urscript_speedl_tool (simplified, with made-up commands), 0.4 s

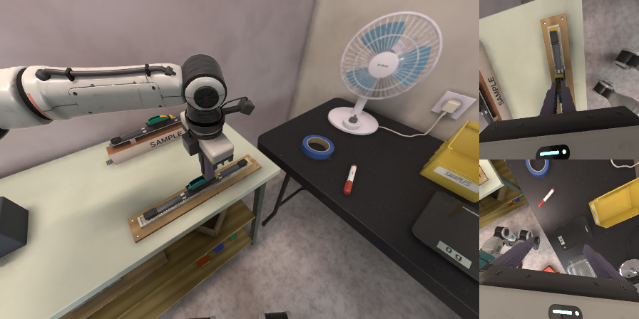R 471 140 217, 0 100 0, 100 0 5, 128. L -84 367 306, -12 98 16, 59 20 -78, 10. Base. Camera 439, 0 72 69, 100 0 0

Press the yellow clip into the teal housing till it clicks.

right: speedl(in_tool([0.000, 0.000, 0.000, 0.00, 0.00, 0.00]), a=5)
right: rq_move(0)
left: speedl(in_tool([0.001, -0.008, 0.006, -0.43, 0.00, 0.00]), a=5)
left: rq_move(241)
set_base([0.000, 0.000, 0.000])
